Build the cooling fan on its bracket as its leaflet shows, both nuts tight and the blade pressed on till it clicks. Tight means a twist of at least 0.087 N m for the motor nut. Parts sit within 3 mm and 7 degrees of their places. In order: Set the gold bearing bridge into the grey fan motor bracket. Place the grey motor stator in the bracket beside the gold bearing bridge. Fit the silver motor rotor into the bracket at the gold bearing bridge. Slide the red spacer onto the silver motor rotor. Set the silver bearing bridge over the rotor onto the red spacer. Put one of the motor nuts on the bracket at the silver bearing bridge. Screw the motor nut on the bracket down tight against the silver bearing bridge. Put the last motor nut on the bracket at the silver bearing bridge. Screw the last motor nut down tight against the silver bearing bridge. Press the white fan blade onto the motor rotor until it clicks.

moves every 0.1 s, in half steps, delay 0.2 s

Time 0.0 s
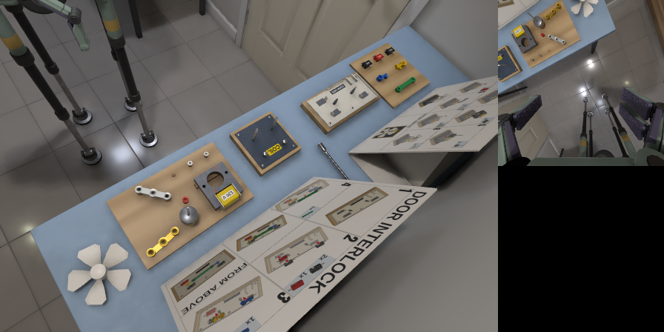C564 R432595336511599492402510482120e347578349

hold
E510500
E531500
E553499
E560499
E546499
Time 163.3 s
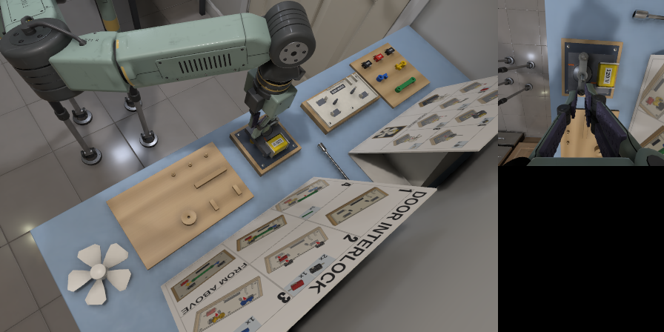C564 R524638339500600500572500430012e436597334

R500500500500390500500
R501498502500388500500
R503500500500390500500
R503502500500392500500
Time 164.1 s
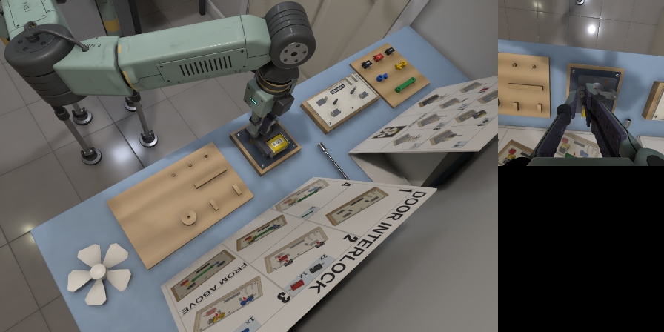C564 R524638339500600500568500573012e437598334

hold
hold
R500502500500502500488
hold
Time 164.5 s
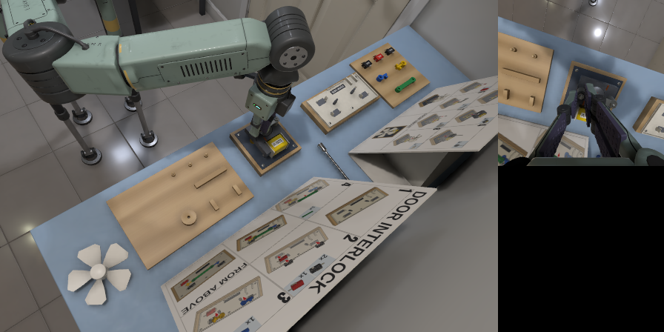C564 R525640340500600500558500581012e437598334

hold
hold
hold
hold
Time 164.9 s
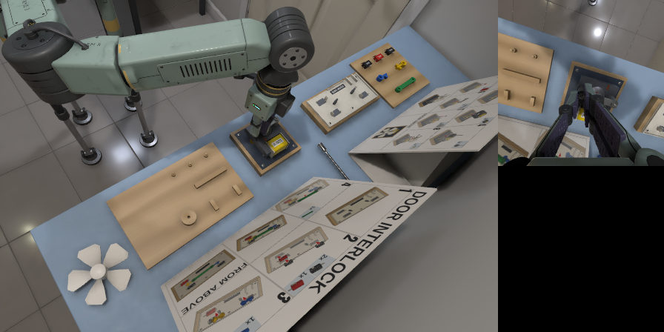C564 R525640339500600500559500581008e437598334

hold
hold
R501500502500524500500
R498500501500566500500
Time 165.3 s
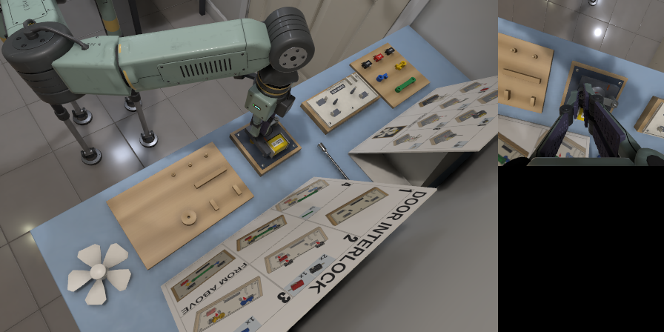C564 R525640339500600500559500581006e437598334

R498500501500598500500
R500500503500610500500
R500500503500612500500
R500500503500612500500
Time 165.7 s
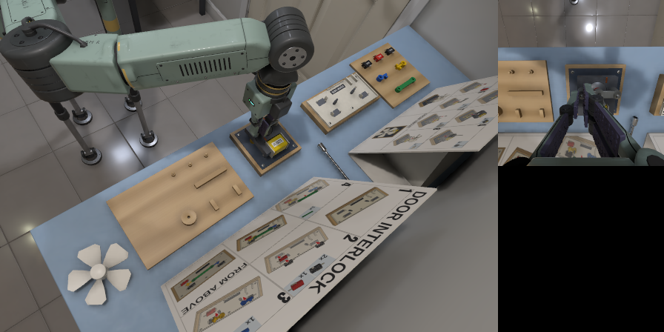C564 R524640339500600500586500551006e436597334

R501500502500612500500
R501500502500614500500e498476507
R501500502500614500500
R501500502500612500500
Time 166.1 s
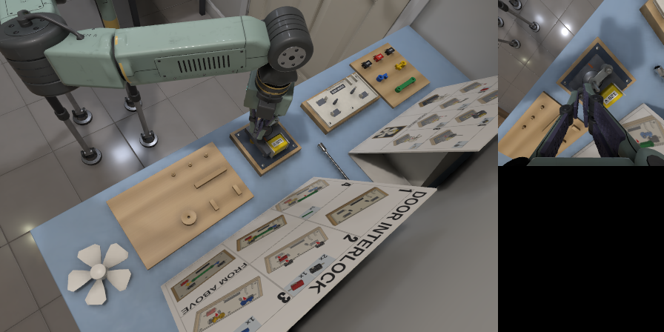C564 R524640340500600500596500473006e435594334

R501500502500614500500
R501500502500614500500
R501500502500614500500
R501500502500612500500e503496503
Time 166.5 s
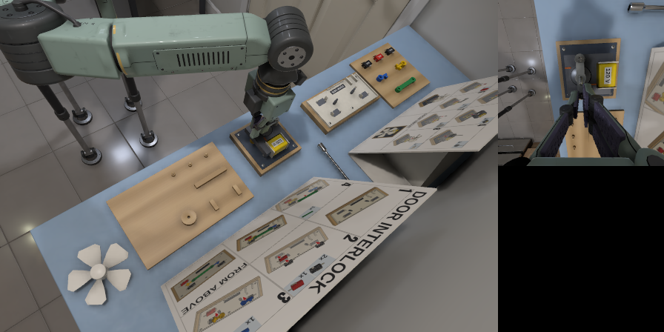C564 R525640340500600500547500412006e435590336

R503500500498614501500e504502502
R502500499498612501500
R500500500500590500500
R500500500500546500500
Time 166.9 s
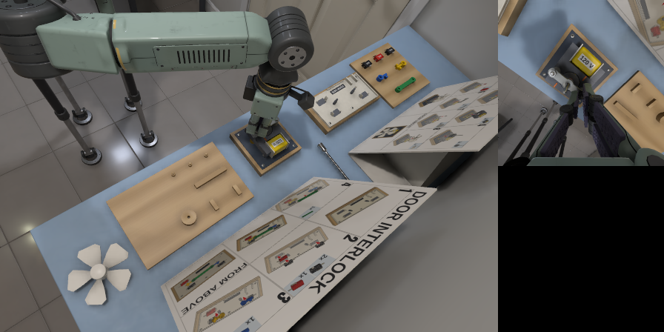C564 R525640340500600500468500405006e435588336

R500500500500514500500
hold
hold
R500500500500548500500e505512496
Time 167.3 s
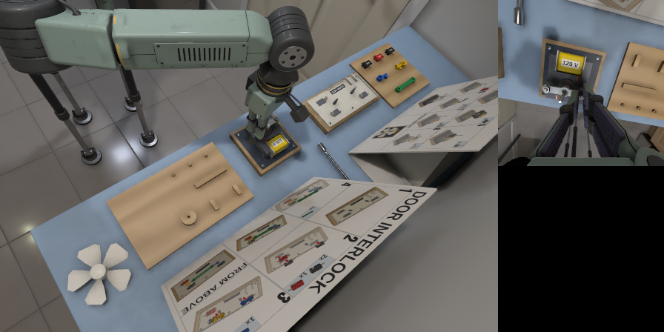C564 R525640340500600500434500425006e435586337

R500500500500586500500
R500500500500570500500
hold
hold
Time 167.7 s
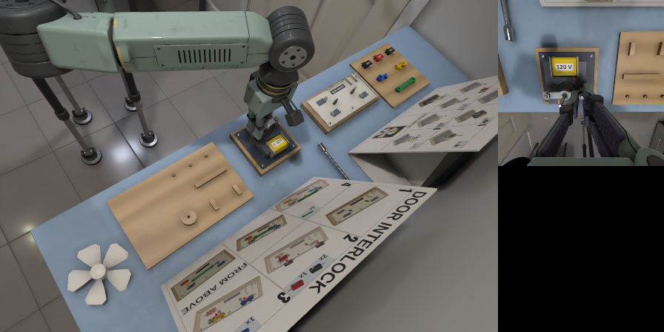C564 R525640340500600500415500448007e435588337

R500500500501502502500
hold
hold
hold
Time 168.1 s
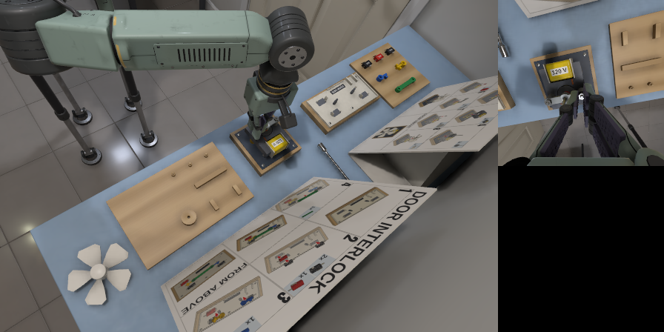C564 R525640340500600500409500459007e435587337

hold
hold
R500502500
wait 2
R500502500500518500500
R500502500500534500500
R500502500500530500500
hold
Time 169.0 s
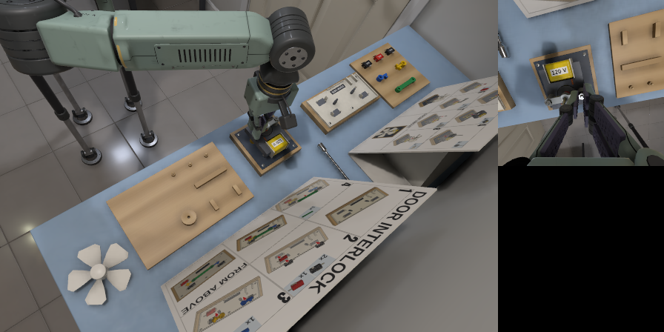C564 R525640340500600500408500462007e435587337

hold
R500502500500502500510
R500502500500500500505
hold
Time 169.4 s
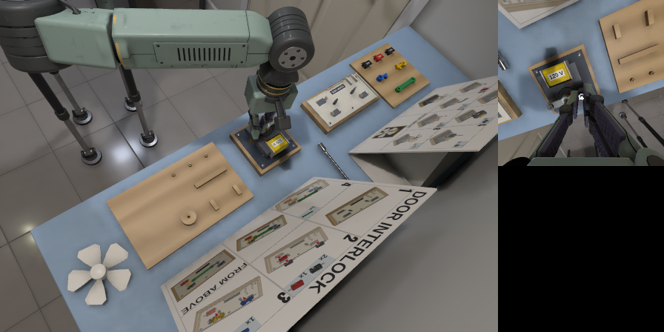C564 R525640340500600500404500474007e435586337

hold
hold
hold
hold
R501488502
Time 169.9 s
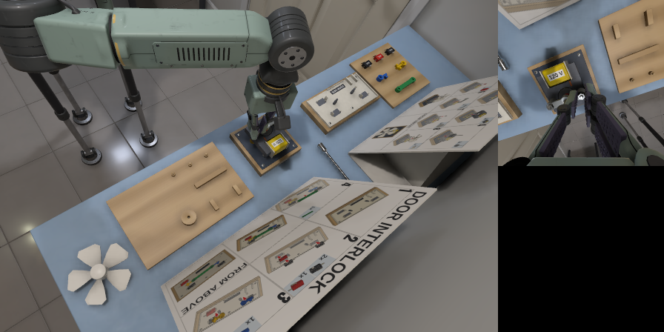C564 R525640339500600500403500474012e435586337

R500472500500500500530e500496503
R496452495496498495500e491502495
R486444486490496488500e467496485
R464454462485492481500e429500469
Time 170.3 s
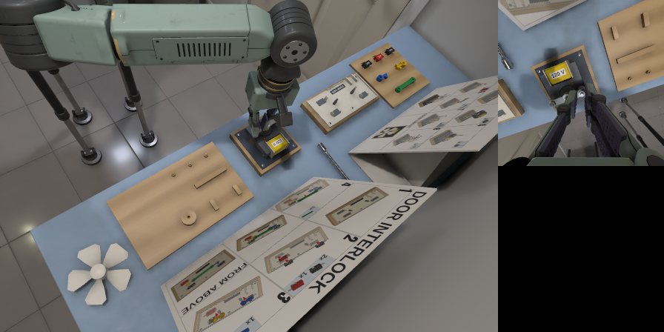C564 R525636340501600500404501474014e435586338

R443470438481490477500e397512457
R429484424477488475500e378512460
R425492419474488477500e376526464
R423498420471490480500e384538470
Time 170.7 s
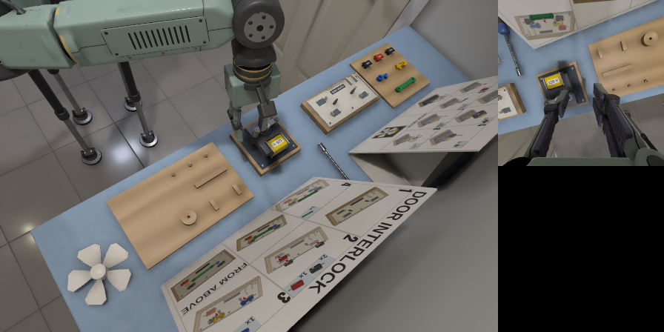C564 R516627330516598488406511467042e422586332

R424502418472490484500e387536480
R421502417477490493500
R419504419481492502500
R419506419486492508500
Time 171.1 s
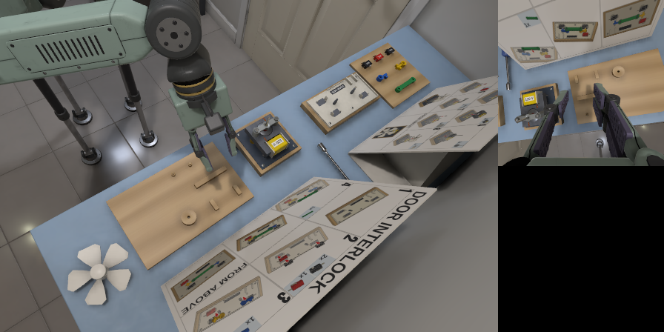C564 R500627313531591471411517457042e397592325

R422510419490492513500
R422510419493492513500
R419512419495492517500
R419512421506492521500
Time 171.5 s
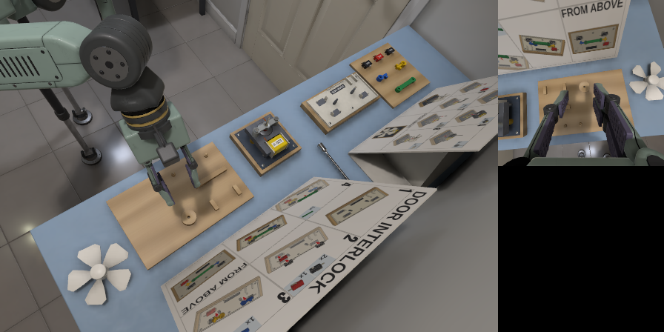C564 R484628296527589465413507450042e381594326

R422514425517492525500
R422518425523490525500
R423522426527490524500
R423528426529490523500
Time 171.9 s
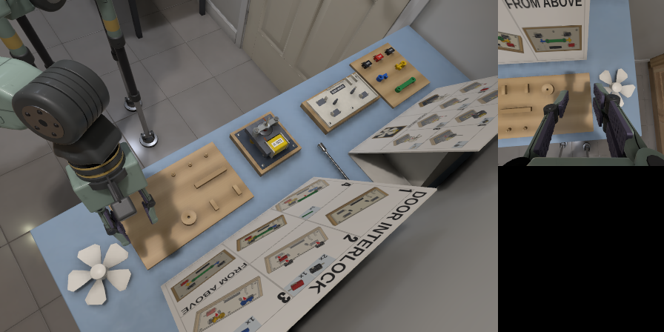C564 R467631279516595472417498445042e375596327

R429534434528490519500
R451542455524490514500
R473546476519492508500
R492538491509496505500
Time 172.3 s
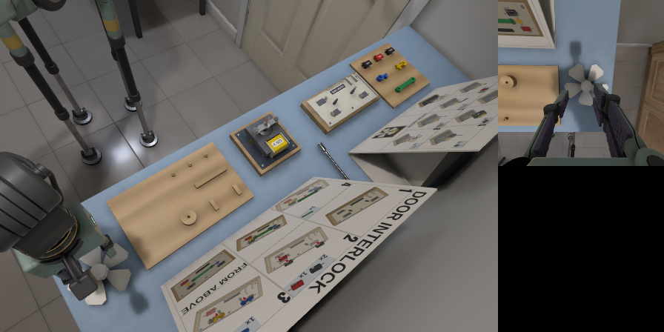C564 R452637265503600493421498438042e381598325

R500522497
R500510500
hold
R500500500
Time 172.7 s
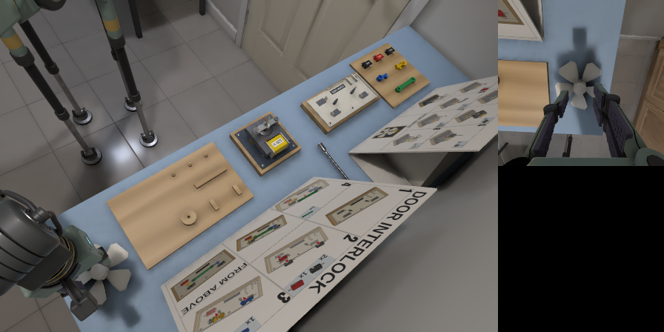C564 R450644263500600500423500436042e386601323

hold
hold
hold
R504516502500500500497
R505534503
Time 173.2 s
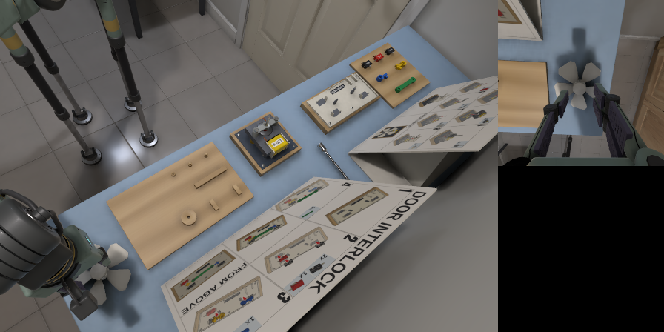C564 R450644263500600500423500436042e385602324

R503540503
R501532502
R501520502
R500514500
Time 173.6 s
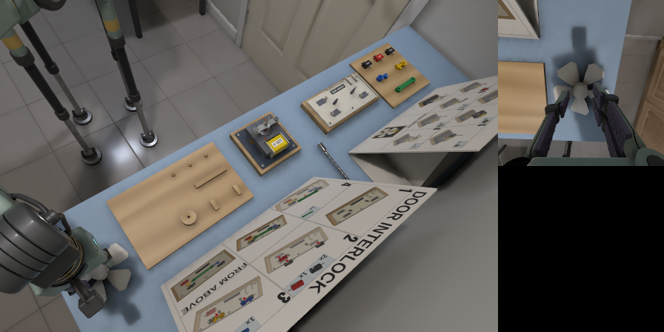C564 R450650263500600500423500436039e384604323

hold
R500504500
R500500500500500500461
hold
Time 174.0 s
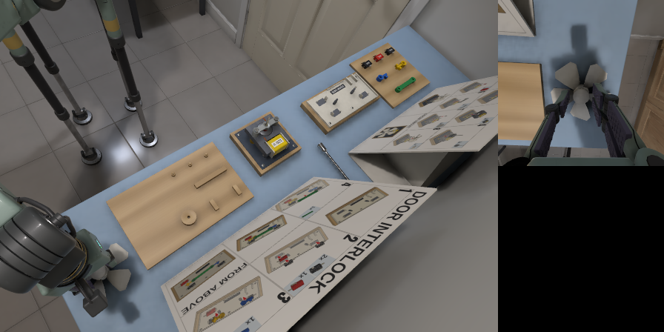C564 R450653263500600500423500436039e384606323

hold
hold
hold
hold
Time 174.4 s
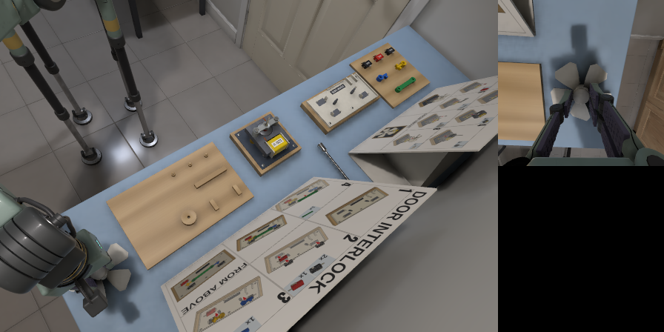C564 R450653263500600500423500436027e384606323

hold
hold
hold
hold
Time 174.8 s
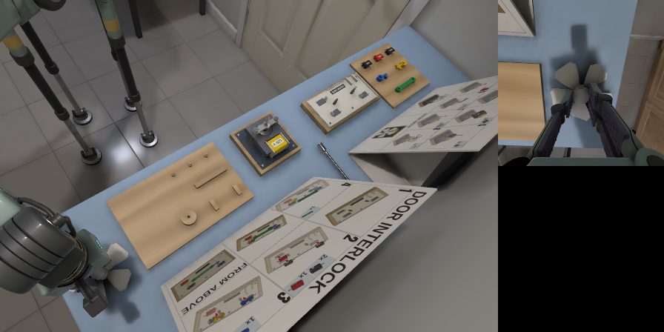C564 R450653263500600500423500436026e384606323

R500486500
R503470503499500498500
R517448515488496494500
R532436531474494490500
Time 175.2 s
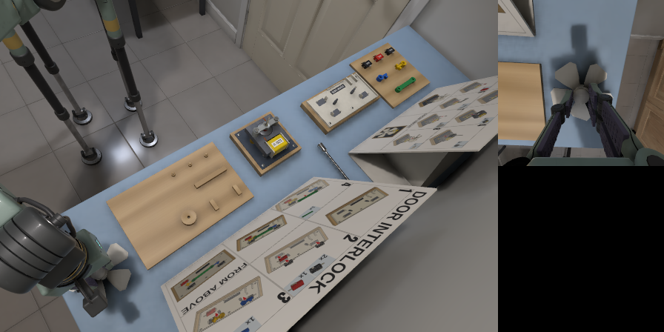C564 R450652263500600500423500436026e384605323

R550434547469492487500
R562438558467492485500
R570448565471492483500
R571454566473492483500
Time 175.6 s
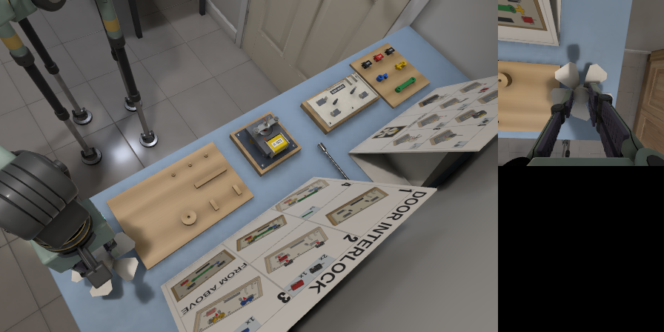C564 R456640269506599485425494434026e378599325

R571458569478492482500
R576462572483492483500
R577466574492490486500
R577470574499490493500
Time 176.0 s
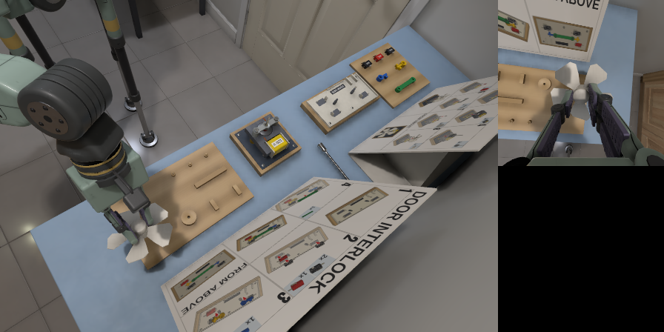C564 R471630283519592466428490431026e374594328

R576472575503490495500
R576474575505490496500
R577476577506490495500
R576478575506492495500e564494497
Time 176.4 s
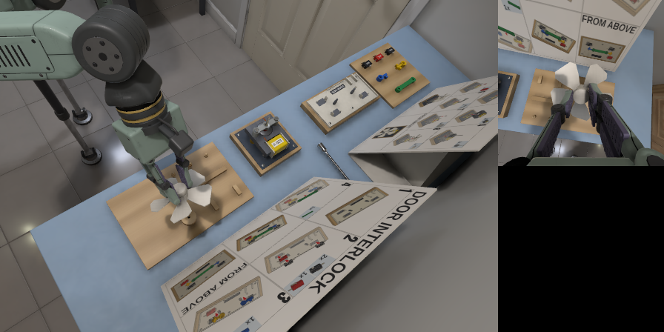C564 R487623299528589465432492427026e382590328

R576480575510492500500e583514492
R577484577513490507500e598510498
R577490577518490513500e608496510
R575490578521492519500e620486525
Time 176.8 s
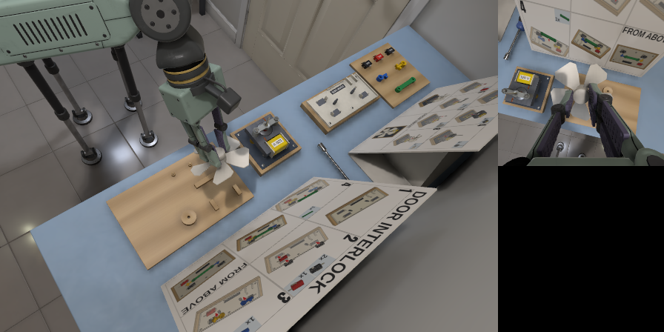C564 R503618315532590471437497422026e397589327

R574492579522492524500
R574498576521492527500
R569508573518492529500
R557522562516494526500e608498555
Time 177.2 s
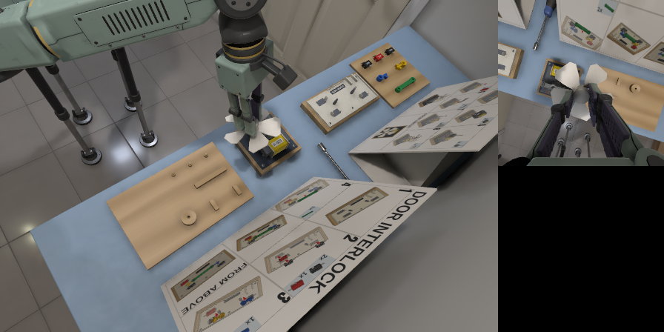C564 R519617331520597487442501418026e421587331

R536534538509496518500
R514538514506496511500
R500532500
R499520498
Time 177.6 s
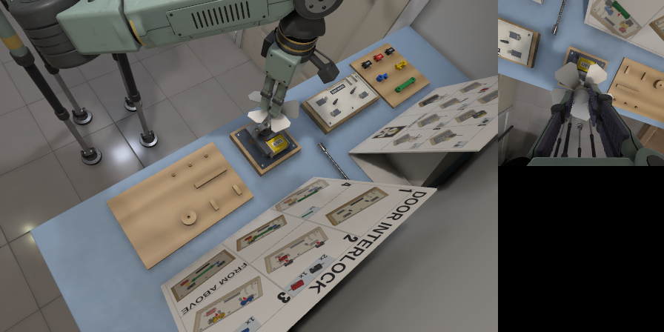C564 R531620344502600499446500416026e443587342

R500508500
hold
hold
hold
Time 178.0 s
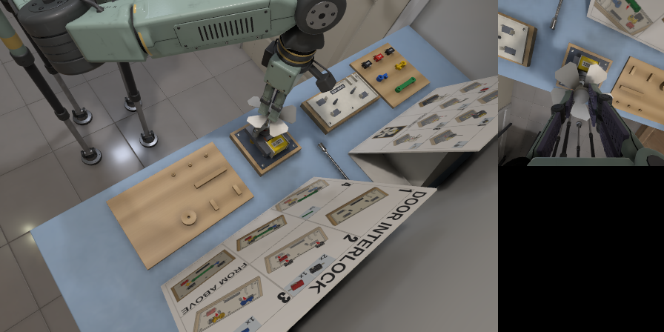C564 R531625344500600500447500415026e444589341

hold
R500506500
R500512500
R500514500
R500512500
R500510500
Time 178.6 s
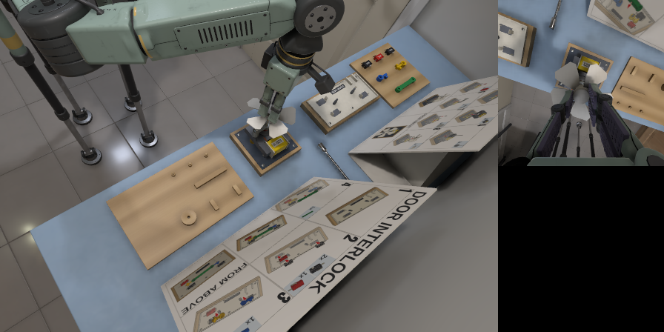C564 R531627344500600500447500415026e444590341

R500510500
R500506500
hold
R500500500
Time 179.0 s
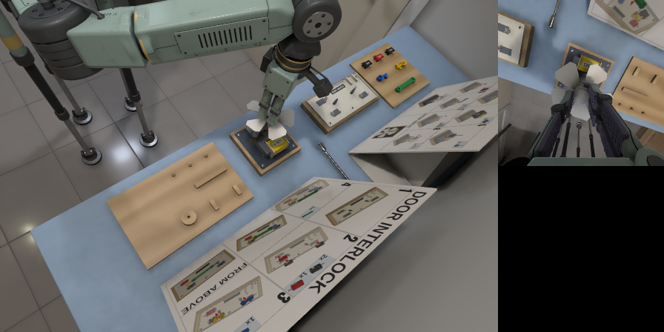C564 R531629344500600500447500415026e443591340

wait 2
R500506500
R500510500
R500514500
R500512500
R500514500
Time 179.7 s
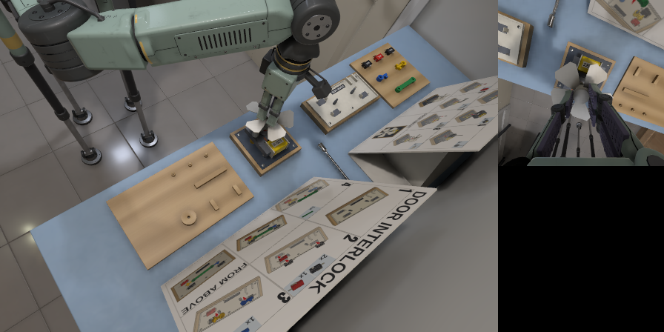C564 R531630344500600500447500415026e443592340

R502518499
R502520499
R502522499
hold
hold
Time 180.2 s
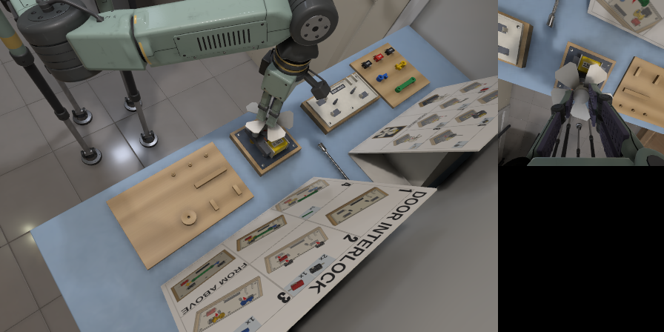C564 R531631344501600499447500415026e443592340

R502512499
R500506500
R500500500
R500494500
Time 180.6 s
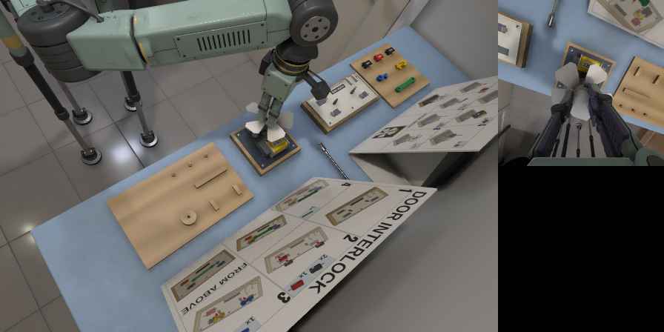C564 R531631344500600499447500415026e443592340

hold
R500494500
hold
hold
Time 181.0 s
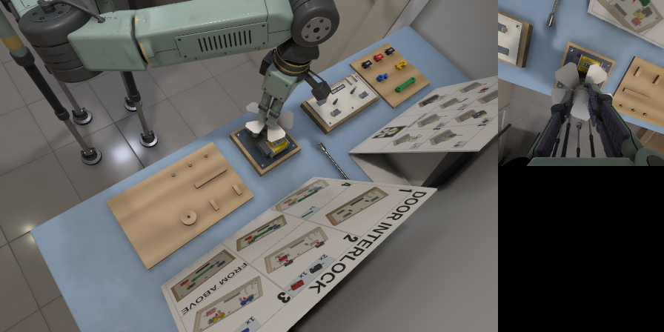C564 R531631344500600500447500415026e443592340

R500498500
R500500500500500500519
hold
hold
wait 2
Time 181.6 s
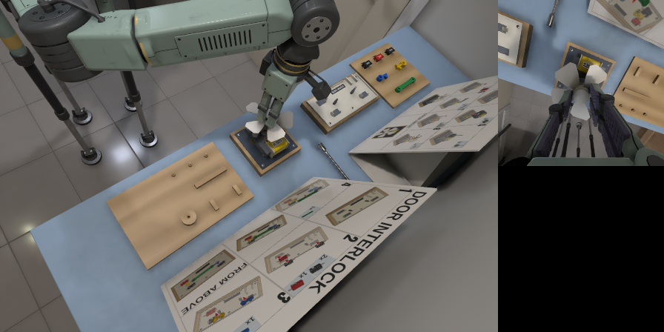C564 R531630344500600500447500415034e443592340

hold
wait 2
R500486500
R498470501499500498535
R489452506493500488500
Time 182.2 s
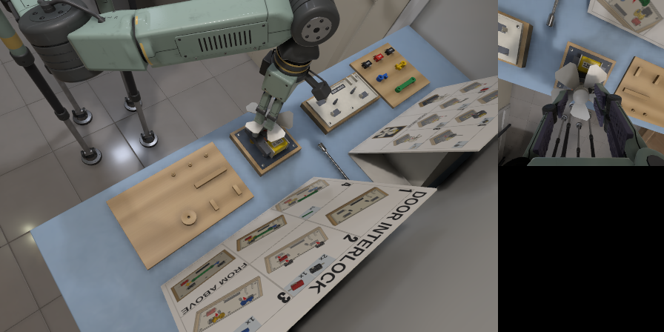C564 R531630344500600500447500415045e443592340

R478444510488500476500
R468444515486500470500
R464448519486500470500
R468458518485500471500e430494474
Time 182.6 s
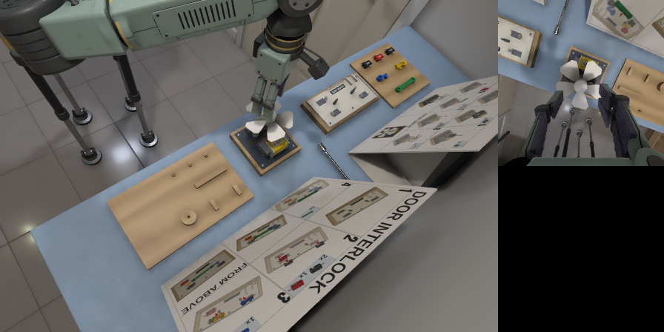C564 R528620346512599494447501415064e437587338

R476470512487500474500e449516474
R487486506493500482500e472520481
hold
R500500500500500500500
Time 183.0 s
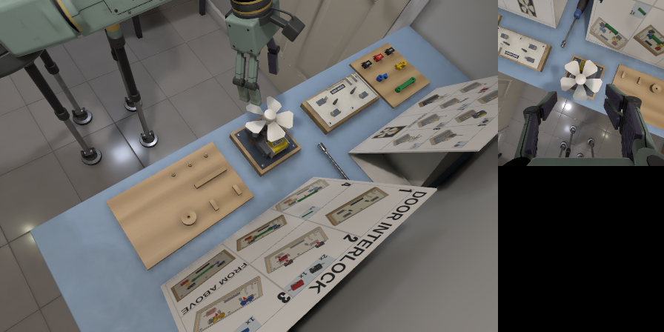C564 R521612349531594484447503415080e422585333

hold
R500500500
hold
hold
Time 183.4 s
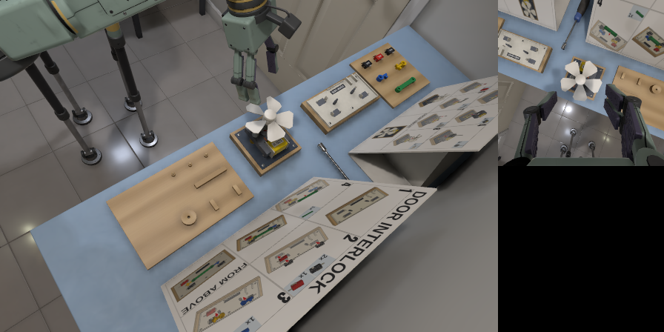C564 R521612349532593484447504415080e421586332

hold
hold
hold
hold
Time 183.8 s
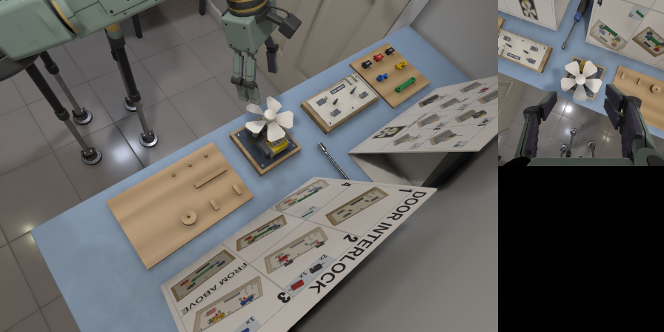C564 R521612349532593484447504415080e421586332

hold
hold
hold
hold
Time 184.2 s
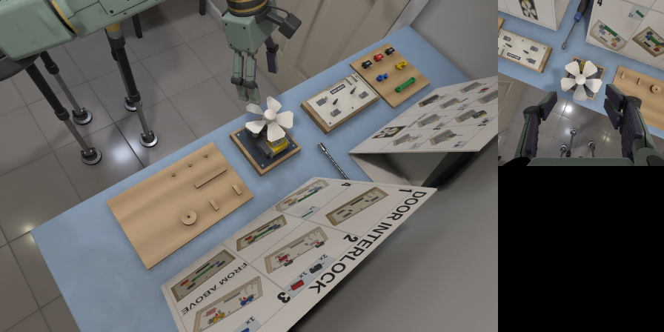C564 R521612349532593484447504415080e421586332

done
